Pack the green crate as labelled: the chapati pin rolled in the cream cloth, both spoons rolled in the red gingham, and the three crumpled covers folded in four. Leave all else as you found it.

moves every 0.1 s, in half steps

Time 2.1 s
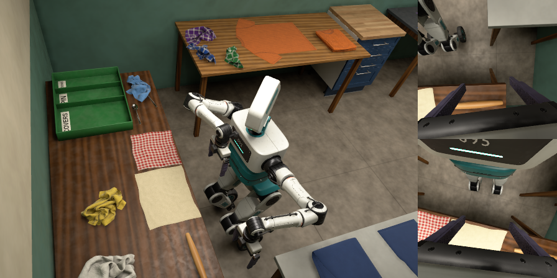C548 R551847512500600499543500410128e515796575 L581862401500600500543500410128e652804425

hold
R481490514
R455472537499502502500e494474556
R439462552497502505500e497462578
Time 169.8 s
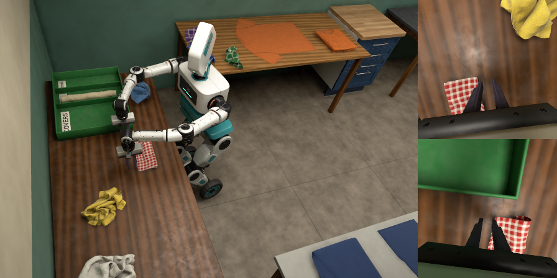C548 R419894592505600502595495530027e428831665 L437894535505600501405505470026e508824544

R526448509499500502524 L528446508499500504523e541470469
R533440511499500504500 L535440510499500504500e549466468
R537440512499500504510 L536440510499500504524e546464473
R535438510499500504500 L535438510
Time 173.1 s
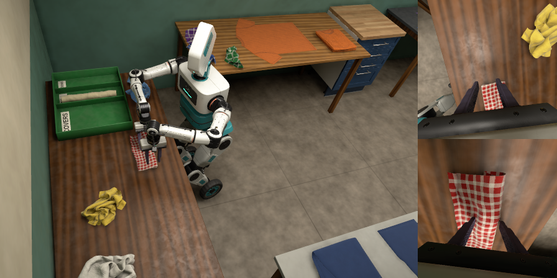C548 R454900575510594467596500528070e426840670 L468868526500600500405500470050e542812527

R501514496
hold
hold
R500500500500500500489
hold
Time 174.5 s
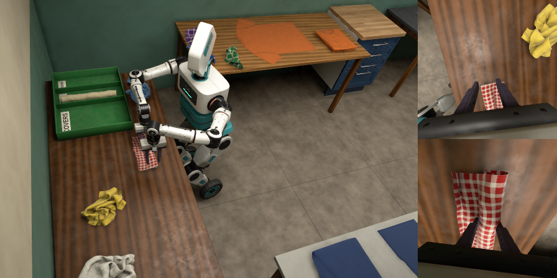C548 R454901575510594467596500528040e427841669 L468868526500600500405500470050e542812527

hold
hold
hold
R500500500500500500490
hold
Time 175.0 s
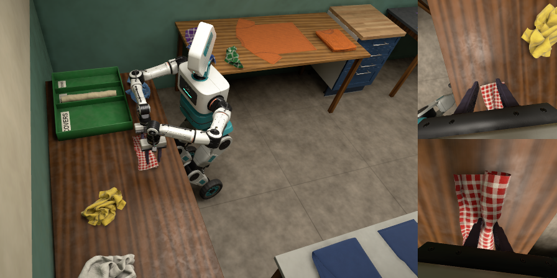C548 R454901575510594467596500528030e427841669 L468868526500600500405500470050e542812527

hold
hold
R500500500500500500490
hold
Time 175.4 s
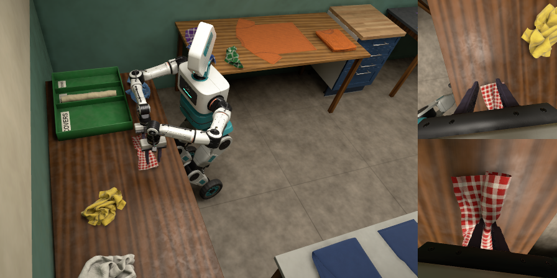C548 R454901575510594467596500528020e427841669 L468868526500600500405500470050e542812527

hold
hold
R500500500500500500490
hold
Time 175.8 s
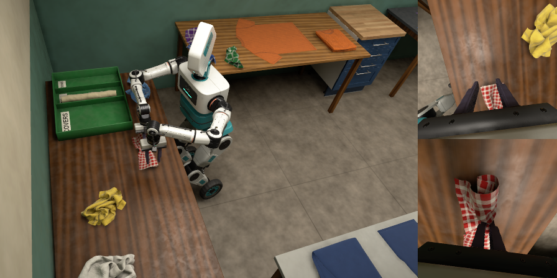C548 R454901575510594467596500528010e427841669 L468868526500600500405500470050e542812527

hold
hold
R500500500500500500495
R500500500500500500495
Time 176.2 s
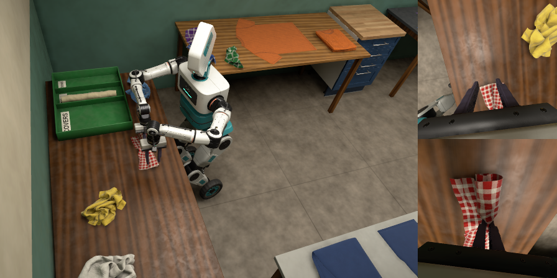C548 R454901575510594467596500528008e427841669 L468868526500600500405500470050e542812527

hold
hold
hold
hold
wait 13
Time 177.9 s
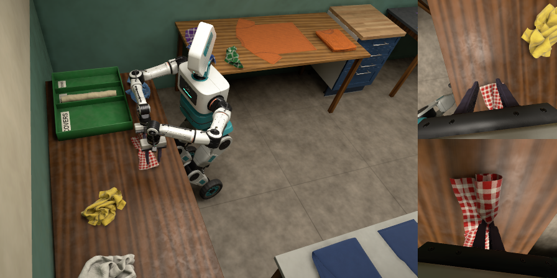C548 R454901575510594467596500528008e427841669 L468868526500600500405500470050e542812527

hold
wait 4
R499492498
R499486498
R498482499
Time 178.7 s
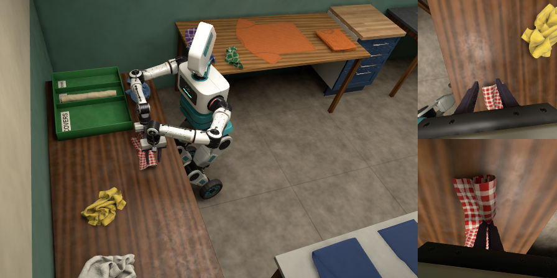C548 R454899575510594467596500528006e427841669 L468868526500600500405500470050e542812527

R498482499
R498482499
R498482499
R498482499500500500490
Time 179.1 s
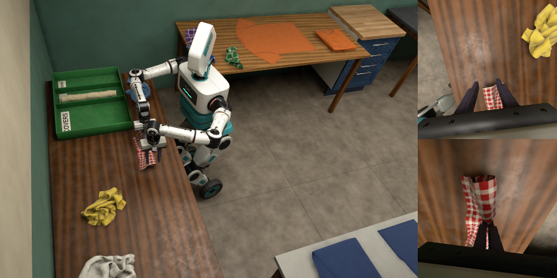C548 R453895574510594467596500528006e427839669 L468868526500600500405500470050e542812527

R498480499
R498472499
R495462497e499476498
R493458498e499470498
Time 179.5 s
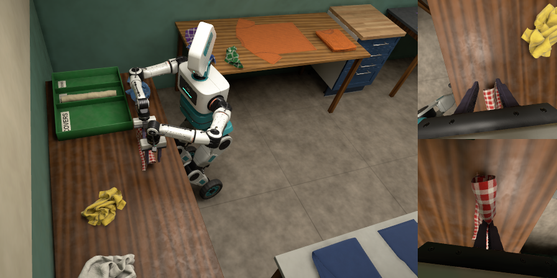C548 R453888574510594467596500528005e427835668 L468868526500600500405500470050e542811527

R493456498
R495458497 L500500500
R495458497
R495458497
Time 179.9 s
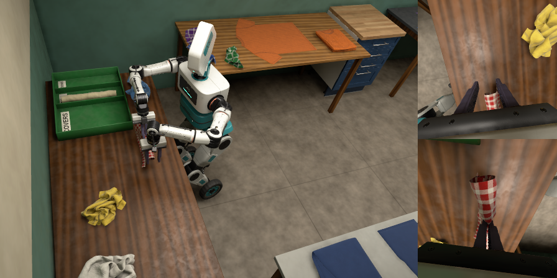C548 R451879573510594467596500528005e427830667 L468868526500600500405500470050e542811527

R495460497
R498476499
hold
R500500500
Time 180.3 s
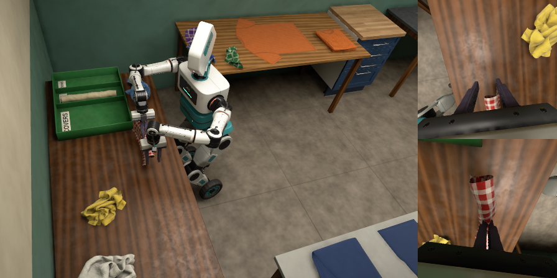C548 R451874573510594467596500528005e427827667 L468868526500600500405500470050e542811527

hold
hold
hold
hold
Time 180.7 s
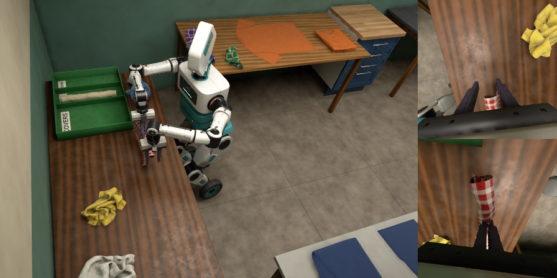C548 R451875573510594467596500528005e427827667 L468868526500600500405500470050e542811527

hold
hold
hold
hold
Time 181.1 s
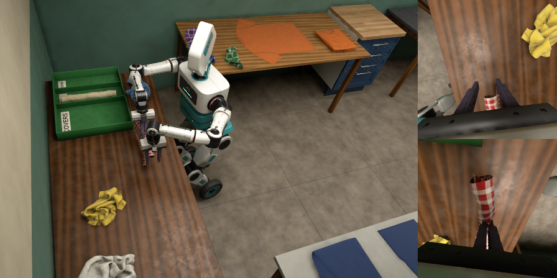C548 R451875573510594467596500528005e427827667 L468868526500600500405500470050e542811527

hold
hold
hold
hold
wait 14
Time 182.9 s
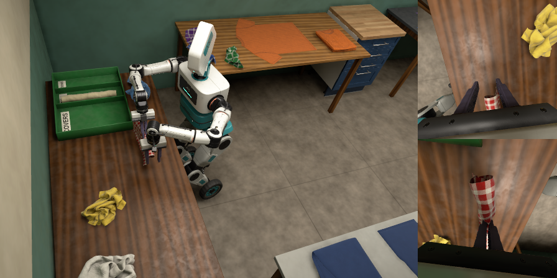C548 R451875573510594467596500528005e427827667 L468868526500600500405500470050e542811527

hold
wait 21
R494490508500504500500
R486480517500506500500
R485474519500506500500
